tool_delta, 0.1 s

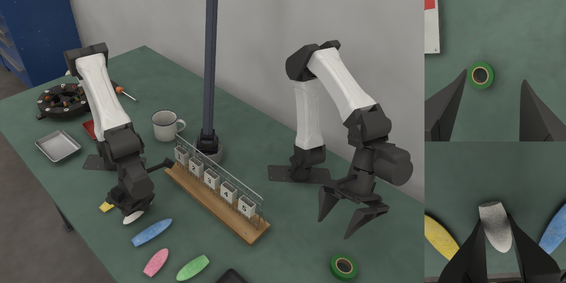R -189 770 563, -10 99 -14, 80 0 -59, 34. L 291 653 423, -19 87 -46, -52 31 80, 72. Camera 1633, 1 68 73, 100 -1 0

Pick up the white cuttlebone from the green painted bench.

R493512479496496498499 L517493489500502506495
